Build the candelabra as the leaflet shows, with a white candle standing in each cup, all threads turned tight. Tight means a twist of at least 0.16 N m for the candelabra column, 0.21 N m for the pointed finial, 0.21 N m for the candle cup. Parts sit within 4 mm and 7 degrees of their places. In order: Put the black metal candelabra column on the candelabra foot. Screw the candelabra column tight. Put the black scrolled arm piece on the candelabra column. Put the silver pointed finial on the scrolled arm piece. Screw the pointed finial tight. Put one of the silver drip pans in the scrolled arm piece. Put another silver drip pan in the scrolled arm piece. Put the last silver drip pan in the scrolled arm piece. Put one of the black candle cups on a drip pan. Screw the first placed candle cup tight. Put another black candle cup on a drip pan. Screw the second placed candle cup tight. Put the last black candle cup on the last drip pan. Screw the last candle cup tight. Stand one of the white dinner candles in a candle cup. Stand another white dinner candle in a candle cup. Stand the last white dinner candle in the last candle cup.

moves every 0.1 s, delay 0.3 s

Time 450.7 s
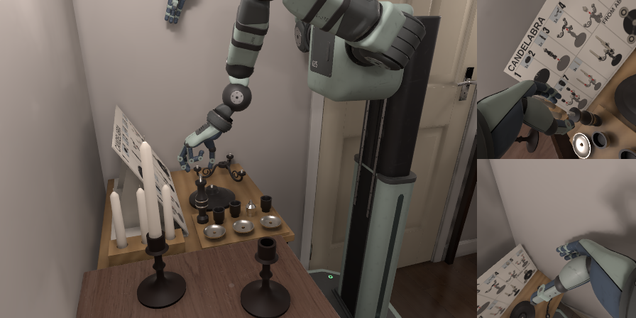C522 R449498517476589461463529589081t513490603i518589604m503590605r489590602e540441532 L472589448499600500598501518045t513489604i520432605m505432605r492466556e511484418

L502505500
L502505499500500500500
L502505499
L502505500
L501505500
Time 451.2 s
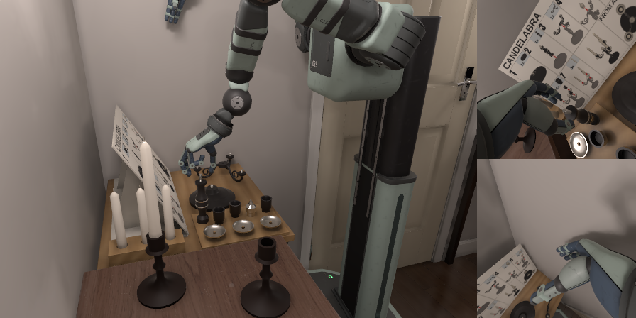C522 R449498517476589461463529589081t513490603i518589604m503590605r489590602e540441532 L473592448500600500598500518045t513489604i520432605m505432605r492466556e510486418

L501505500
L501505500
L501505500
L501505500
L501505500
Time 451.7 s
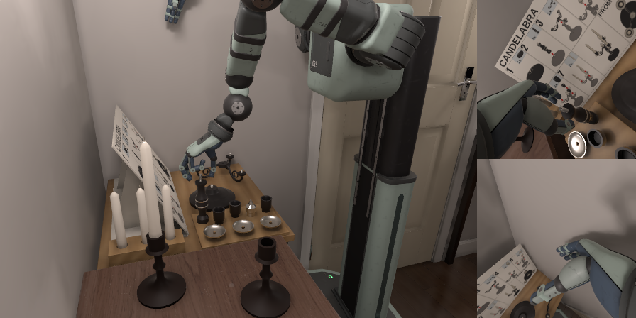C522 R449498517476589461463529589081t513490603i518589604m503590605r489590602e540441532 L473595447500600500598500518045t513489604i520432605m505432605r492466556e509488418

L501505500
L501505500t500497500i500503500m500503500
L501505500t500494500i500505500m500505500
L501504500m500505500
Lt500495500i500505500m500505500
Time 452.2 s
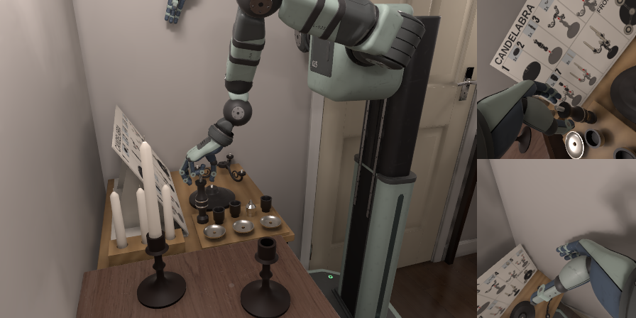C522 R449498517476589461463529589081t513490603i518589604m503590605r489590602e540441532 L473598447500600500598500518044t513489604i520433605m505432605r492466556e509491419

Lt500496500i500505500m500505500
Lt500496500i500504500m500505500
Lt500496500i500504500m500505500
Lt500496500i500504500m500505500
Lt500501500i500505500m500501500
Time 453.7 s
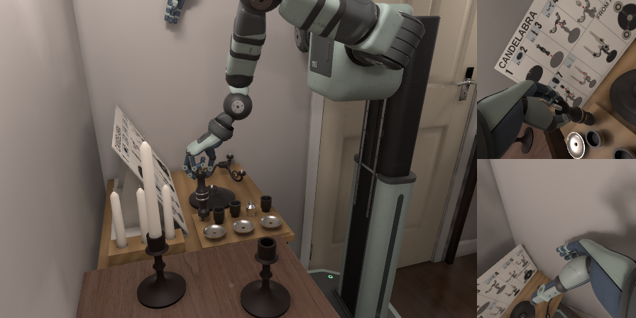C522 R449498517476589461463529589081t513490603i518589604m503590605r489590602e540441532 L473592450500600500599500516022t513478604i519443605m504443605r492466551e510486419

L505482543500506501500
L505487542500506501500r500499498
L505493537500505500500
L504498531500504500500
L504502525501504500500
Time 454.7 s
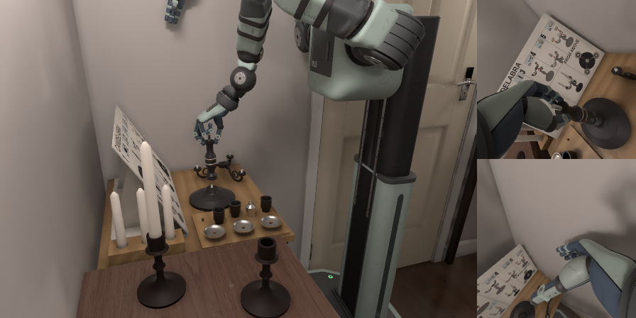C522 R449498517476589461463529589081t513490603i518589604m503590605r489590602e540441532 L477583482500600500600500501022t513478604i519443605m504443605r492464547e511481442

hold
hold
hold
hold
L501502500
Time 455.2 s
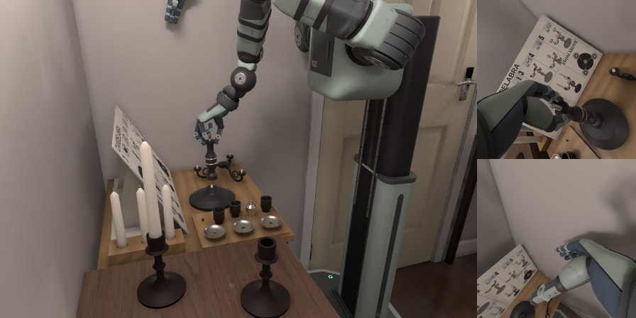C522 R449498517476589461463529589081t513490603i518589604m503590605r489590602e540441532 L477584482500600500600500500022t513478604i519443605m504443605r492464547e510482442

L500506499
L499509499
L499507499
L500504499t501474490
hold
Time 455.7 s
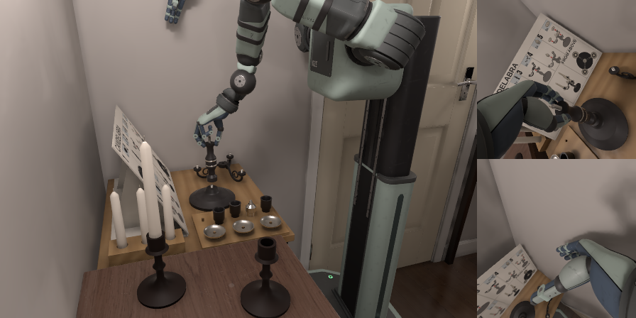C522 R449498517476589461463529589081t513490603i518589604m503590605r489590602e540441532 L477586482500600500600500500022t513478604i519443605m504443605r492464547e509484442

hold
hold
L502498500
hold
hold
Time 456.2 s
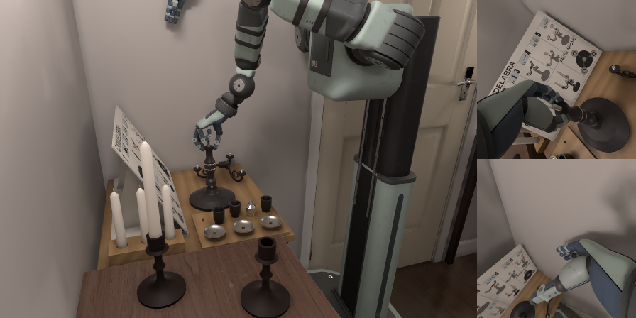C522 R449498517476589461463529589081t513490603i518589604m503590605r489590602e540441532 L476588482500600500600500500022t512478604i519443605m504443605r492464547e509486442

hold
hold
hold
L501499500
L501501500
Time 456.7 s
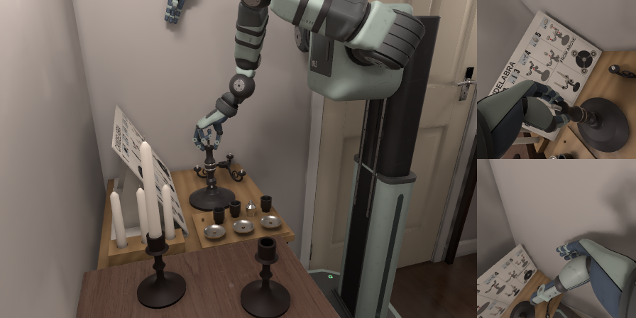C522 R449498517476589461463529589081t513490603i518589604m503590605r489590602e540441532 L476588482500600500600500500022t512478604i519443605m504443605r492464547e509486442

L502503500
L502504500
L501504500
L501502500
hold
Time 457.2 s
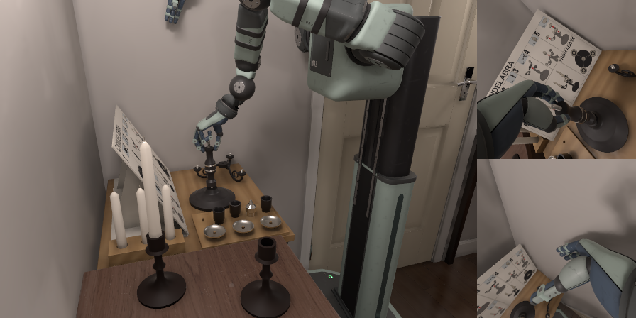C522 R449498517476589461463529589081t513490603i518589604m503590605r489590602e540441532 L476590482500600500600500500022t512478604i519443605m504443605r492464547e509487443

L500498500
hold
Lt504472490
hold
hold
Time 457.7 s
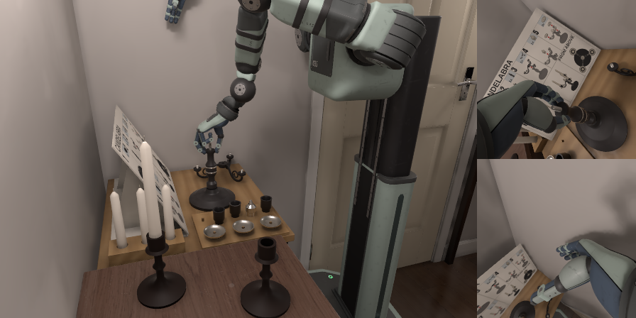C522 R449498517476589461463529589081t513490603i518589604m503590605r489590602e540441532 L477591482500600500600500500022t511480604i519445605m504444605r492464547e508488443

hold
L500498501500519500500t504476492i499510497m501510496
L501499501501538499500t503479494i499508498m501509497
L501499500501548500500t503480494m501508497
L501498500501549501500t503482495i499507498m500507498
L501498501501550501500t502483496i500506498m500506498
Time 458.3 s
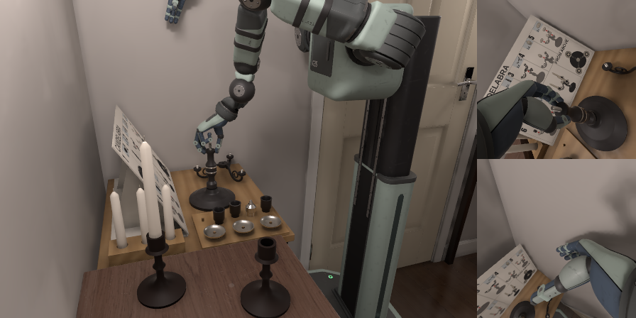C522 R449498517476589461463529588081t513490603i518589604m503590605r489590602e540441532 L477591482501600500597499475023t511480604i519445605m505444605r492464547e508486435

L501498501501554500500t501484496
L501498501501557500500t500484496
L501498500501558500500m500505498
L502498500501559500500t499485496
L502498500501559500500
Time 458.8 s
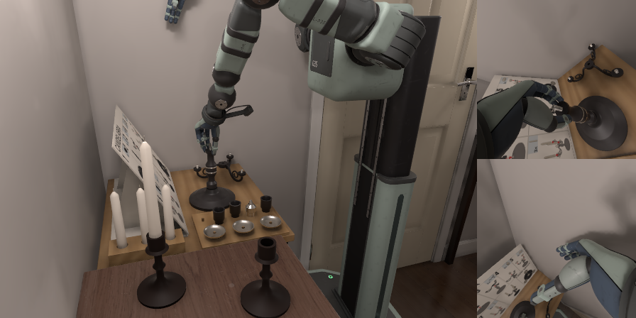C522 R449498517476589461463529589081t513490603i518589604m503590605r489590602e540441532 L477590482500600500540500408023t514480604i520444605m505444605r492464547e509487421

L501499500501552500500t499490498i499505499m500504499
L501500500501531501500t500498500i500501500m500501500
L501499499501507501500t500501500i500499500m500499500
L501499499500483501500
L501499499500468500500t500501500i500499500
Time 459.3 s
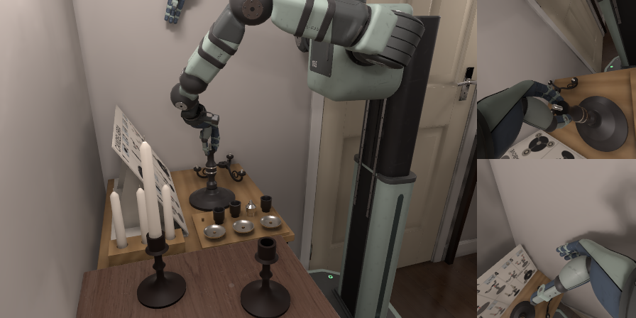C522 R449498517476589461463529589081t513490603i518589604m503590605r489590602e540441532 L477591482500600501453501412025t514480605i520443605m506443605r492464547e506494431

L501499500501462500500t500501500m500499500e506491475
L501499500501461500500t500504500i500497500m500496500
L501499500500461500500i500497500
L501499500500466500500m500496500r500501501
L501499500500480500500t499500500m500498500r500501504
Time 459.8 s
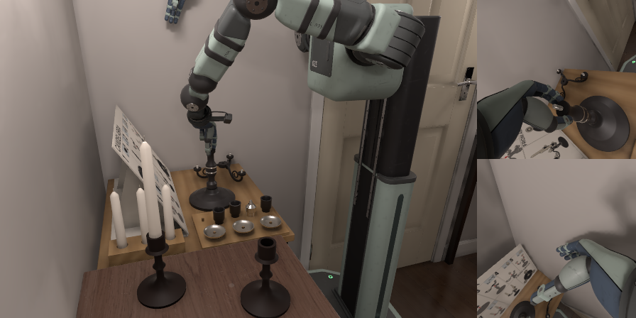C522 R449498517476589461463529589081t513490603i518589604m503590605r489590602e540441532 L477590482499600502502502400030t514483605i520441605m506441605r492464547e508490422

Li500499500r500502506
Lr500501506
Lr500500504
Lr500500503
hold
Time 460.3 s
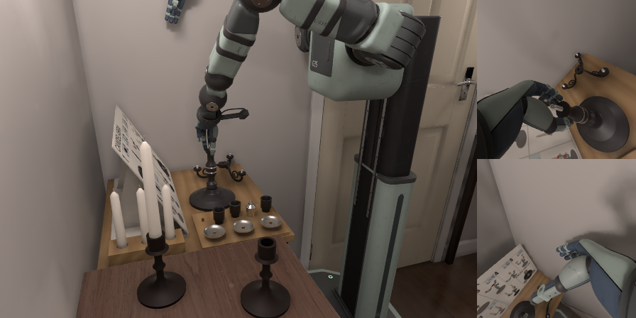C522 R449498517476589461463529589081t513490603i518589604m503590605r489590602e540441532 L477590482499600501534501406034t513485605i520438605m506437605r492466553e509488420

L502499500500494500500
L501500501500473500500
L501500501500454500500
L502499501500449500500e498496517
L502499501500451500500t500498500i500501500m500502500
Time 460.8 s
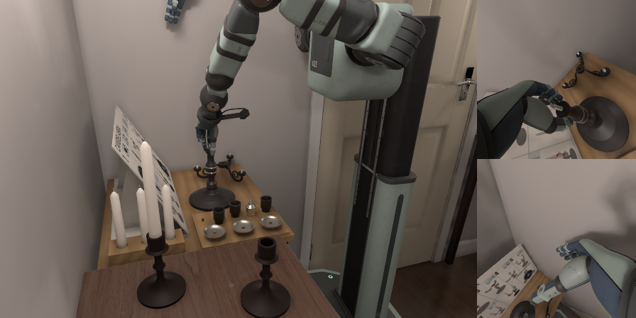C522 R449498517476589461463529589081t513490603i518589604m503590605r489590602e540441532 L476591482499600501548501412034t513485605i520438605m506437605r492466555e509487420

L501500500500452500500t500495500i500505500m500505500
L500499500500453500500t500495500m500505500
L500498501500460500500t500495500i500505500m500506500
L501498501500477500500t500500499i500505500m500506500
L501499500500499500500t501500500i500505500m500501500
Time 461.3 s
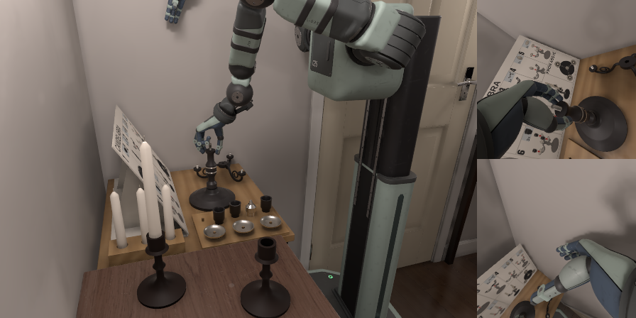C522 R449498517476589461463529589081t513490603i518589604m503590605r489590602e540441532 L477591482500600501598501481027t512481605i520441605m506441605r492466555e508486436

L501501499500523500500i499506500
L501501498500539499500t501494499i499501499m499504498
L501500498500546500500t500488498i499502499m499507498r500500498
L501499498500549501500t500483496i499505498m500509497
L501499499500551501500t498484496i499507498r500500497e503506465
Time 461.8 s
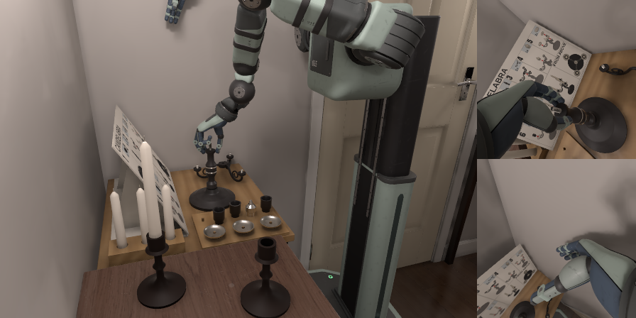C522 R449498517476589461463529588081t513490603i518589604m503590605r489590602e540441532 L477591482500600501596500472025t513482605i520446606m505443606r492466555e508486434

L500499499501554500500i499508498
L500499499501557500500t497485496r500500498
L499498499501558501500r500500498
L499499499500558501500
L499499499500559501500t497485496r500500498
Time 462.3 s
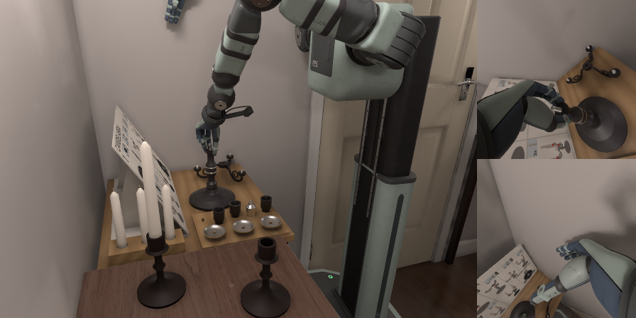C522 R449498517476589461463529589081t513490603i518589604m503590605r489590602e540441532 L477591482500600500535500406023t514480605i520445605m506444606r492466552e509488420

L499498499500548501500t498492498i499504499m500505499r500500499
L499498499501526501500t500499500i500501500m500501500r500500501
L499499499501499501500t500501500i500499500m500500499
L499499499500470500500m500499500
L499499499500450500500t499501500i500499500
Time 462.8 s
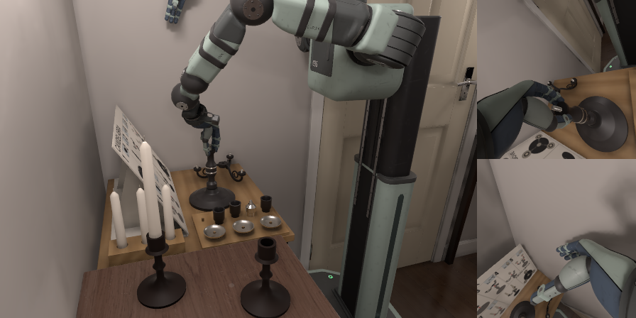C522 R449498517476589461463529589081t513490603i518589604m503590605r489590602e540441532 L477591482499600501454501411024t515481605i520444606m506443606r492466550e506494430

L501499499500443499500m500499500e509487471
L501499500501443500500t500505500i499497500m500496500
L501499500500442500500t499504499i499494499m500495499r500500502
L500499500500444500500t499502499m499496499r500500503
L500499501500448500500t499499500i500497500r500500503
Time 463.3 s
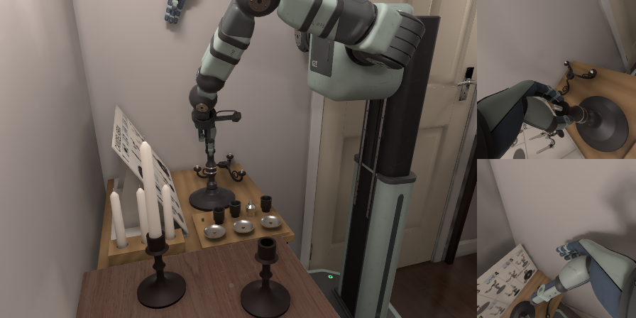C522 R449498517476589461463529589081t513490603i518589604m503590605r489590602e540441532 L477591482500600501521501402028t514483605i521442606m506442606r492466551e508490421

L500499501500450500500t499497500i500502500m499502500r500500503e496499532
L501499501500452500500t499495500i500505500m500504500
L501499501500453500500t499495500i500505500m500504500r500500501
L500498500500463501500t500496500i500505500m500505500
L500499500499480501500t500499500i500505500m500505500
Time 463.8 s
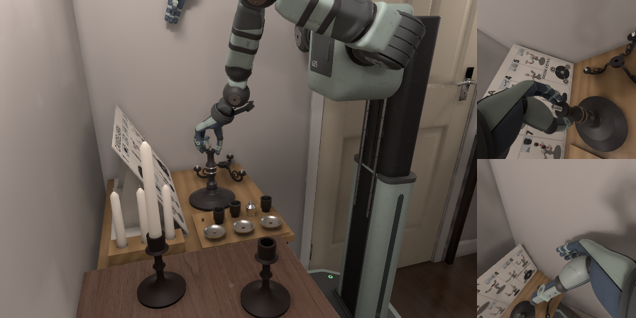C522 R449498517476589461463529589081t513490603i518589604m503590605r489590602e540441532 L477591482500600501595500468031t513483604i520439605m505439605r492466556e508486431

L500500499499504500500t500502500i500505500m500499500
L501501499500527499500t501496499i500501499m500501499
L501501498500541499500t501489498i500502499m500503499r500500498
L501499498500547500500t501486497i499505498m500506498
L500498499501549501500t499486497i499507498m500506498r500500497
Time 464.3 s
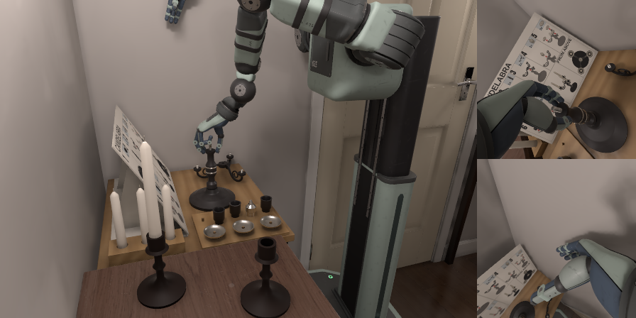C522 R449498517476589461463529588081t513490603i518589604m503590605r489590602e540441532 L477591482500600501599500483026t513482604i520445605m505442605r492466556e508487437

L500499500501551501500t498488497e502508466
L500499500501555501500r500500498
L499498499501558501500r500500498
L499498499501559501500r500500498
L499499500500559501500
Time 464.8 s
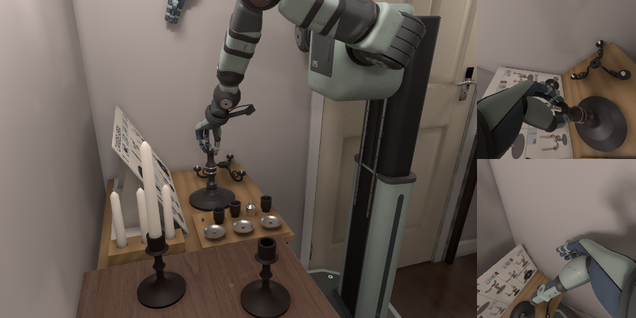C522 R449497517476589461463529589081t513490603i518589604m503590605r489590602e540441532 L477591482500600500550500414023t514480604i520444605m505443605r492466552e509488419

L499498500500558501500t497488497r500500498
L499498500500543500500
L499498500501522500500
Lr500499498
hold
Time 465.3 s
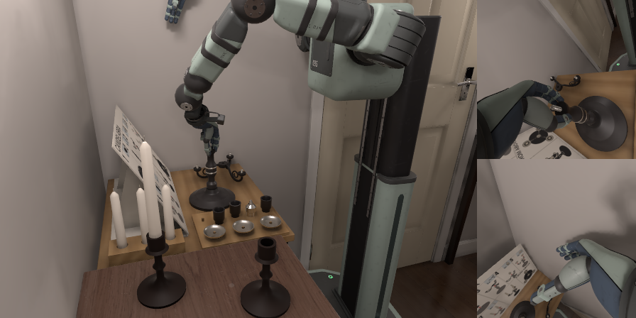C522 R449498517476589461463529589081t513490603i518589604m503590605r489590602e540441532 L477591482500600500457500410023t515479604i520444605m505443605r492466549e506494429

L501499500500500500500
hold
Lt497488497m500506498r500499499
hold
hold
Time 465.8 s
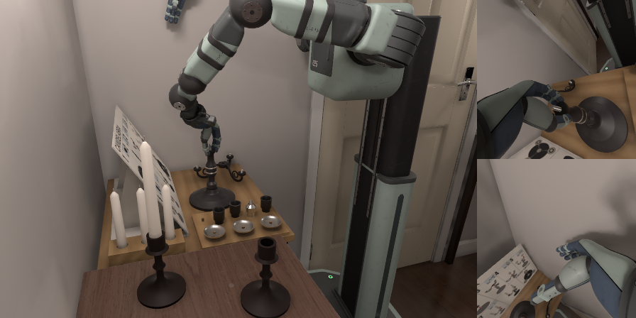C522 R449498517476589461463529589081t513490603i518589604m503590605r489590602e540441532 L477591482500600501453501412023t514479604i520444605m505443605r492465547e506495430

L501499500
hold
hold
hold
L500498501t498492498i499504499m500504498
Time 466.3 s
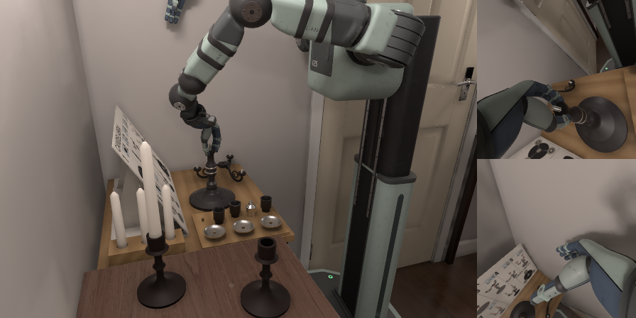C522 R449498517476589461463529589081t513490603i518589604m503590605r489590602e540441532 L477591482500600501452501412023t513479604i520444605m505443605r492464547e506495430

L499497501500497501500t500498500i500501500m500501500
L499498501500478501500t500501500i500499500m500499500
L499498500501456501500
L501498499501445500500t499500500m500499500
L502499499500443499500t500500499i500499500m500498500
L501499500500442499500t500503500i500497500m500497500
L501499500500442500500m500497500e502494500
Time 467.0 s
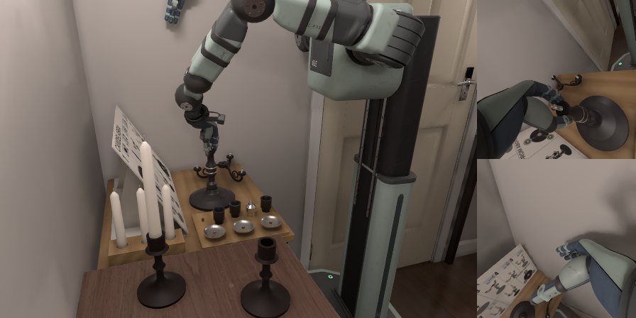C522 R449498517476589461463529589081t513490603i518589604m503590605r489590602e540441532 L477590482499600501492501400027t513482604i520442605m505442605r492464547e508490422

L500499500500446501500t500502500
L500500501500450500500t500499500i499500500m500500501r500502506
L500500501500452500500t500495500i499504500m500504500r500502509
L501499501500453500500i500505500m500505500
L501498501500458501500t500496500i500505500m500506500
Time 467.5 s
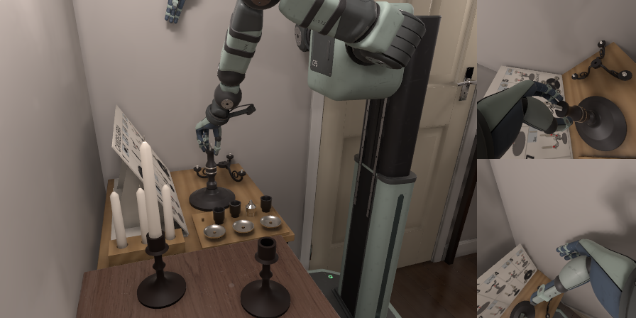C522 R449498517476589461463529589081t513490603i518589604m503590605r489590602e540441532 L477590481500600501580501440033t513484604i520439605m505438605r492464547e509486425

L500499500499473501500t500501500i500501500m500501500
L501499499499494500500t501495499i499502499m500503498
L501500498500519499500t501489498i499504499m500505498r500500498e499499476
L501501497500537499500t502485496i499506498m500507497
L501500498500545500500t501487497r500500497
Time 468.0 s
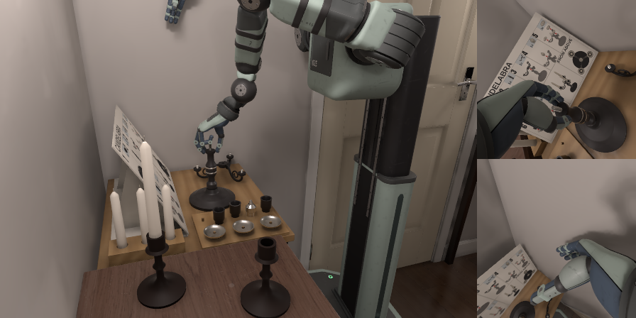C522 R449498517476589461463529589081t513490603i518589604m503590605r489590602e540441532 L477590482499600501600501499026t512481604i520443606m505442606r492466555e508487442

L500499498500548501500t499487497i499507499m500507498
L500499499501550501500r500500498
L500499499501553501500i499507498r500500498
L500499499501556501500t498487497r500500498
L500500499500558501500
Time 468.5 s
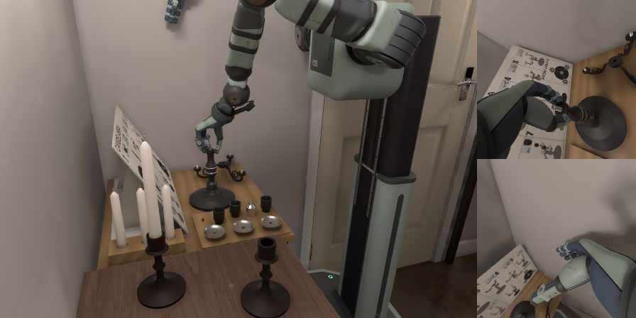C522 R449498517476589461463529589081t513490603i518589604m503590605r489590602e540441532 L477590482500600500578500437023t515479604i520443605m506442605r492466552e509486422

L499499499500559500500t497487497r500500498
L499499499500559500500
L499499499500551501500t498491498i500504499m500504499
L500499500501531501500t500498500i500501500m500501500r500500501
L500499500501505501500t500501500i499500500m500500499
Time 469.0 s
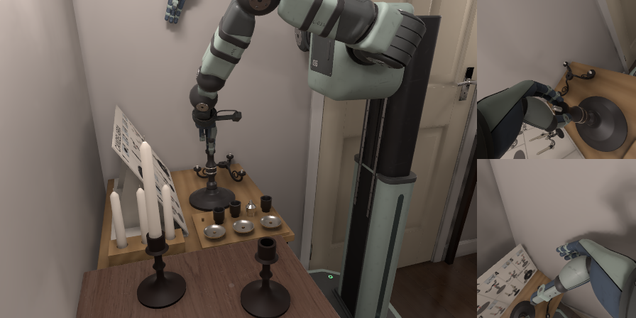C522 R449498517476589461463529589081t513490603i518589604m503590605r489590602e540441532 L477590482500600500488500401023t515479604i520443605m506442605r492466549e507492426

L500499500500475500500i499500500m500499500e504495480
L500499499500453500500t499501500i500499500
L501499499500444500500i500499500m500499500
L501499500501442500500t500503500i500497500m500496500
L501500500501442500500i500497500
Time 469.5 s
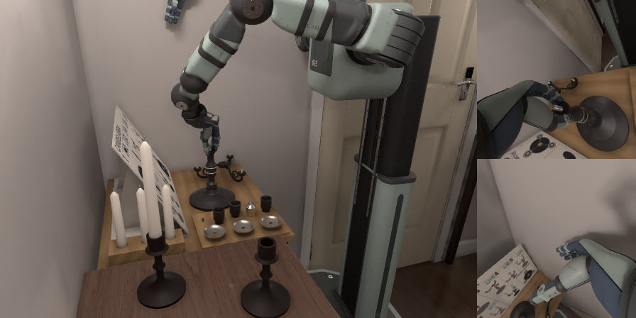C522 R449498517476589461463529589081t513490603i518589604m503590605r489590602e540441532 L477590482499600501476501403027t515481605i519442605m506441605r492466550e507491423

L500499500500444500500r500500501
L500499501500447500500t499501500r500500503
L500499501500450500500t498498500i500501500m499502500r500500505e495499530
L501500501500452500500t498494500i500505500m499505500
L500499501500453500500m500505500
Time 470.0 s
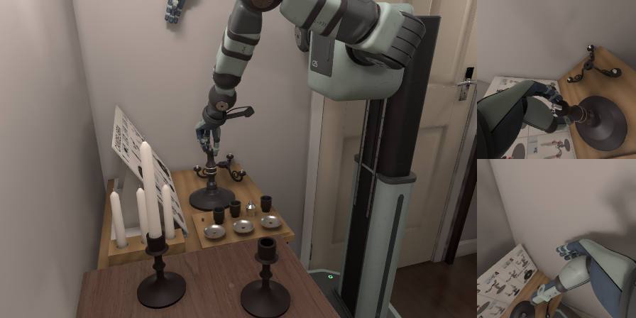C522 R449498517476589461463529589081t513490603i518589604m503590605r489590602e540441532 L477590481500600501570501429033t514484605i520438605m506437605r492466551e509486422

L500499501500460501500t500495500i500505500m500505500
L500499500500477500500t500498500i500501500m500501500
L501500500499499500500t502492498i500502499m500503498r500500499
L501500499499523499500t503486496i499505498m500506497r500500497
L501500498500539499500t503484495i499506498m500507497
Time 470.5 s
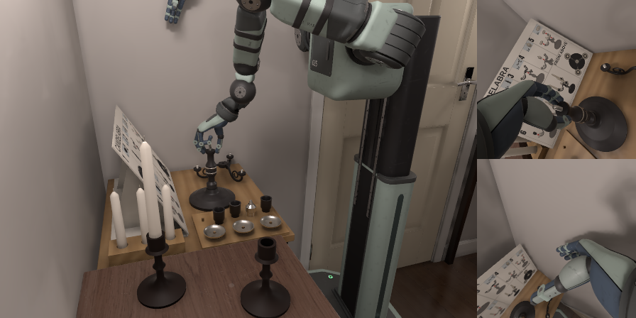C522 R449498517476589461463529589081t513490603i518589604m503590605r489590602e540441532 L477590482499600501600501498026t512480605i520442606m505442606r492466555e508488441

L500499498501546500500t501486496
L500499499501548501500r500500498
L500499500501550501500t498487496i499507498r500500498
L500499500501554501500r500500498e502508477
L500499500501557501500
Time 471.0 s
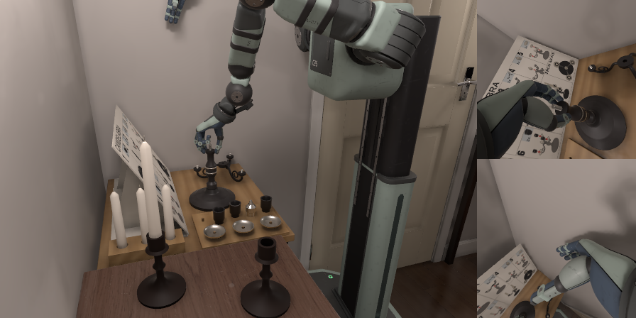C522 R449498517476589461463529589081t513490603i518589604m503590605r489590602e540441532 L477590482500600500586500448023t515478604i520442605m505442605r492466552e509486424

L500499500500558500500i499507499r500500498
L500499500500558500500
L500499500500559500500
L501498500500548500500r500499499
L501498500500526500500
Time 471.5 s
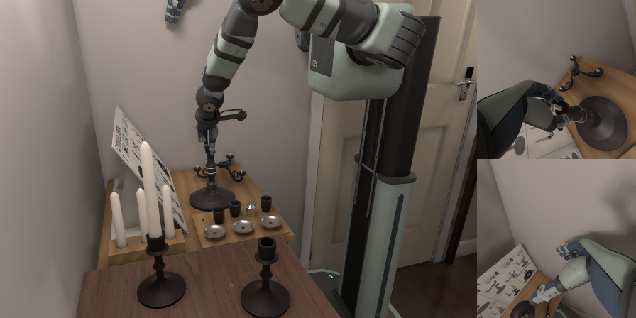C522 R449498517476589461463529589081t513490603i518589604m503590605r489590602e540441532 L477591482500600500505500400024t514478604i520442605m505442605r492466549e508491422

L501498500500508500500
Lt497486496r500499499
hold
L501499500t499492498i500504499m500504499
L501499500500501501500t501499500i500501500m500501500r500501501
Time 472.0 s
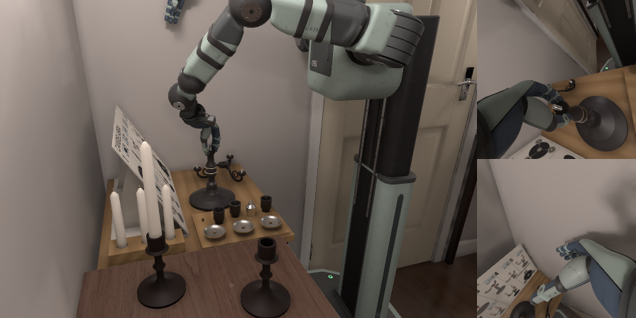C522 R449498517476589461463529589081t513490603i518589604m503590605r489590602e540441532 L477591482500600501452501412024t514478604i520442605m505442605r492465548e506494430

L501500500500490501500t501501500i500499500m500500499
L501500500500468500500m500499500
L501500500501450499500t501500500i500499500m500499500e507491468
L502499499501444499500t500501500i500499500m500498500
L502499500500443500500t501502500i500497500m500497500
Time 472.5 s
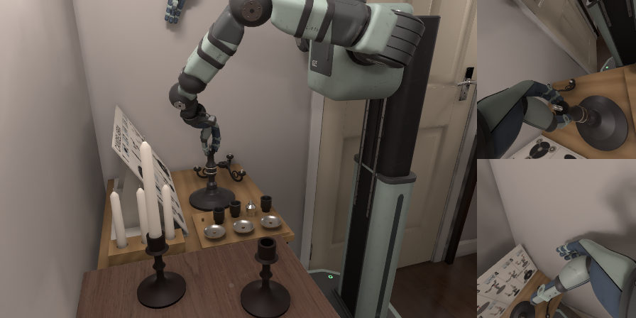C522 R449498517476589461463529589081t513490603i518589604m503590605r489590602e540441532 L477591482499600501462500407027t514480604i520441605m505441605r492465548e507492426

L501499500500443500500t500502500
L500499501500444500500e500496506
L500499501500447500500t499501500i500499500r500500503
L500500501500451500500t499498500i500502500m500501500r500501507
L500500500500453500500t499495500i500506500m500504500
